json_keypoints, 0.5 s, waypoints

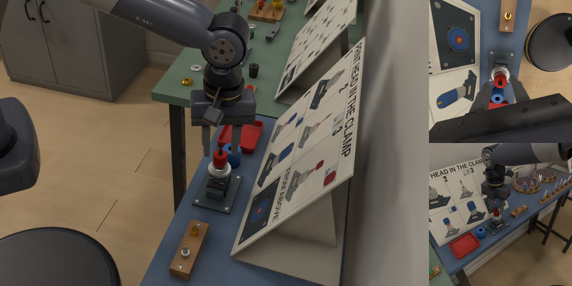R 502 -310 121, 0 0 -100, -94 34 0, 42. Camera 231 -827 638, 34 68 -65, 91 -42 3
{"arm": {"points": [501.6, -309.8, 241.3, 530.5, -320.9, 121.3, 472.5, -299.7, 121.3]}}

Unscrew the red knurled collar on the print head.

{"arm": {"points": [501.4, -309.4, 219.5, 530.2, -320.6, 99.5, 472.2, -299.4, 99.5]}}
